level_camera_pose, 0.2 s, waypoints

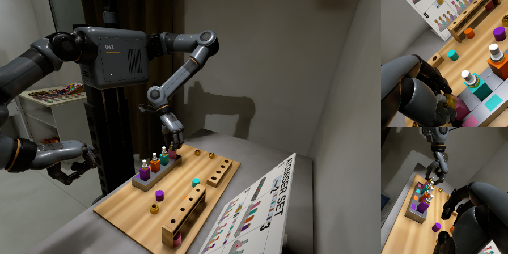R -263 313 392, 23 94 25, 64 -34 69, 9, tips 18 28 107, 25 64 109, 6 44 75, -13 40 67. L -65 394 691, 1 100 0, -76 1 65, 21, tips 17 -28 124, 25 -65 125, 6 -65 125, -13 -42 58. Camera 493, 1 40 91, 100 -4 0
R434578348523594525564466569009t500500500i500500500m500500500r500500500 L484598423501600500424501565021t500500500i500500500m500500500r500500500

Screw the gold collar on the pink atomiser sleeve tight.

Ri499500500r500500499 L484599423501600500462500593006t500494499i500502499m500503499
